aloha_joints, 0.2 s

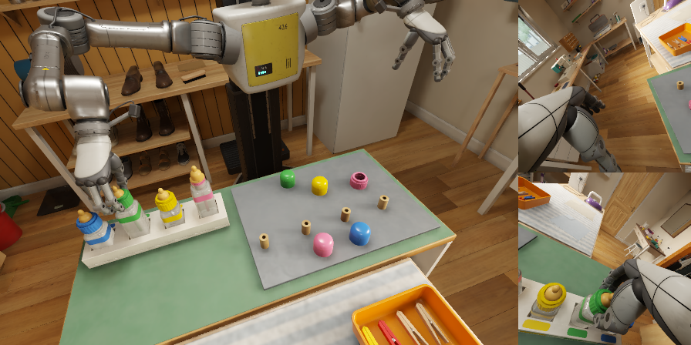R joints 106 116 -116 101 -95 47 -148, 498 -597 997, 0 0 -100, 92 -39 0, 40, tips 14 23 134, 25 78 135, 7 78 135, -11 44 68. L joints 80 77 -57 143 72 -98 98, 530 241 1096, 0 0 -100, -96 -29 0, 104, tips 9 10 133, 25 -112 135, 7 -113 135, -11 -113 131. Torso joints 665. Base. Camera 1024 -445 1413, -70 26 -66, 42 90 -9
[1.389, 1.350, -0.989, 2.496, 1.251, -1.710, 1.711, 1.00, 0.009, 0.010, 0.133, 0.025, -0.112, 0.135, 0.007, -0.113, 0.135, -0.011, -0.113, 0.131, 1.850, 2.023, -2.017, 1.764, -1.667, 0.824, -2.586, 0.38, 0.014, 0.023, 0.134, 0.025, 0.078, 0.135, 0.007, 0.078, 0.135, -0.011, 0.044, 0.068, 0.665, 0.000, 0.000, 0.000]

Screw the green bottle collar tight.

[1.389, 1.350, -0.989, 2.496, 1.251, -1.710, 1.711, 1.00, 0.009, 0.010, 0.133, 0.025, -0.112, 0.135, 0.007, -0.113, 0.135, -0.011, -0.113, 0.131, 1.850, 2.023, -2.017, 1.764, -1.667, 0.824, -2.585, 0.24, 0.016, 0.046, 0.128, 0.025, 0.065, 0.132, 0.006, 0.066, 0.131, -0.011, 0.044, 0.065, 0.665, 0.000, 0.000, 0.000]
